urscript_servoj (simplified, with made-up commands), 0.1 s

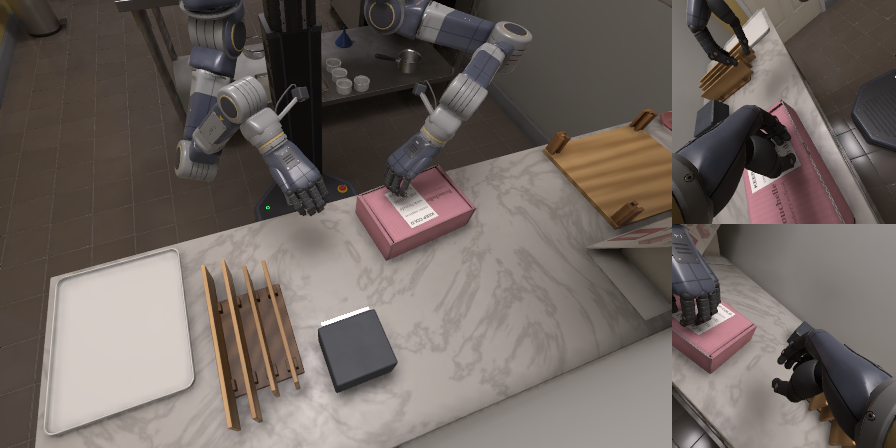R joints 37 44 -46 118 41 -93 22, 478 -109 974, 10 22 -97, 93 32 17, 23, tips 15 28 124, 21 66 125, 4 66 125, -13 67 122, -27 68 109. L joints 46 83 -83 96 100 -73 -35, 452 116 920, -2 14 -99, -13 98 14, 21, tips 15 -29 124, 21 -65 126, 4 -65 125, -13 -65 122, -28 -67 109. Torso joints 519. Base. Camera 922 -232 1567, -52 20 -83, 33 94 3
right: servoj([0.6447, 0.7739, -0.7991, 2.0644, 0.7213, -1.6245, 0.3892])
right: rq_move(195)
right: set_thumb([0.015, 0.028, 0.124])
right: set_index([0.021, 0.066, 0.125])
right: set_middle([0.004, 0.066, 0.125])
right: set_ring([-0.013, 0.067, 0.122])
right: set_little([-0.027, 0.068, 0.109])
left: servoj([0.8033, 1.4493, -1.4532, 1.6711, 1.7424, -1.2765, -0.6099])
left: rq_move(200)
left: set_thumb([0.015, -0.029, 0.124])
left: set_index([0.021, -0.065, 0.126])
left: set_middle([0.004, -0.065, 0.125])
left: set_ring([-0.013, -0.065, 0.122])
left: set_little([-0.028, -0.067, 0.109])
set_torso([0.519])
set_base([0.000, 0.000, 0.0000])

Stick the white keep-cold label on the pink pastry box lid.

right: servoj([0.6535, 0.7668, -0.7994, 2.0815, 0.7235, -1.6340, 0.3901])
right: rq_move(166)
right: set_thumb([0.015, 0.019, 0.124])
right: set_index([0.021, 0.075, 0.125])
right: set_middle([0.004, 0.075, 0.125])
right: set_ring([-0.013, 0.075, 0.122])
right: set_little([-0.027, 0.077, 0.109])
left: servoj([0.8051, 1.4720, -1.4512, 1.6742, 1.7636, -1.2757, -0.6060])
left: rq_move(172)
left: set_thumb([0.015, -0.020, 0.124])
left: set_index([0.021, -0.074, 0.126])
left: set_middle([0.004, -0.074, 0.125])
left: set_ring([-0.013, -0.074, 0.122])
left: set_little([-0.028, -0.076, 0.109])
set_torso([0.521])
set_base([0.000, 0.000, 0.0001])
